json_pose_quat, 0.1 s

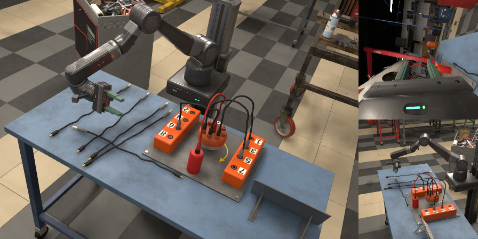R 714 -48 243, 19 97 12, 25 7 -97, 46. Base. Camera 1569 529 1028, -73 -29 -62, -46 88 14
{"arm": {"position": [0.714, -0.048, 0.243], "rotation": [0.731, -0.663, -0.014, -0.158], "gripper": 0.046}, "base": [0.000, 0.000, 0.000]}

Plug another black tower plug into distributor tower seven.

{"arm": {"position": [0.725, -0.088, 0.242], "rotation": [0.744, -0.640, 0.132, -0.138]}}
